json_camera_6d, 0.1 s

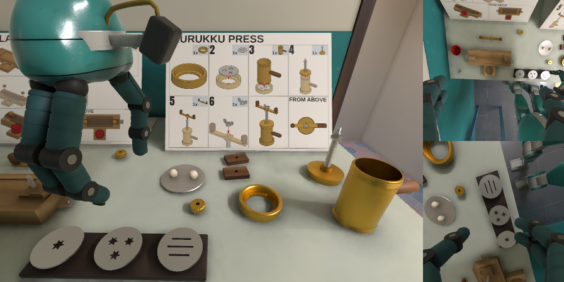R -101 24 209, 0 88 47, -27 46 -85, 64, tips 0 -43 146, 12 38 146, -12 38 146. L -367 -271 154, 0 88 48, 100 1 -2, 126, tips 0 75 145, 12 -74 147, -12 -74 147. Base. Head 1 29. Camera 266, 0 -88 -48
{"right": {"position": [-0.101, 0.024, 0.209], "rotation": [0.964, 0.125, -0.235, -0.266, 0.458, -0.848], "gripper": 0.064, "thumb": [0.000, -0.043, 0.146], "index": [0.012, 0.038, 0.146], "middle": [-0.012, 0.038, 0.146]}, "left": {"position": [-0.367, -0.271, 0.154], "rotation": [0.021, -0.481, 0.876, 1.000, 0.015, -0.016], "gripper": 0.126, "thumb": [0.000, 0.075, 0.145], "index": [0.012, -0.074, 0.147], "middle": [-0.012, -0.074, 0.147]}, "base": [0.000, 0.000, 0.000], "head": [0.022, 0.502]}

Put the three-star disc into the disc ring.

{"right": {"position": [-0.115, 0.066, 0.220], "rotation": [0.997, 0.039, -0.064, -0.075, 0.473, -0.878], "gripper": 0.067, "thumb": [0.000, -0.044, 0.146], "index": [0.012, 0.042, 0.147], "middle": [-0.012, 0.042, 0.147]}, "left": {"position": [-0.367, -0.271, 0.154], "rotation": [0.021, -0.481, 0.876, 1.000, 0.014, -0.017], "gripper": 0.126, "thumb": [0.000, 0.075, 0.145], "index": [0.012, -0.074, 0.147], "middle": [-0.012, -0.074, 0.147]}, "base": [0.000, 0.000, 0.000], "head": [0.022, 0.502]}
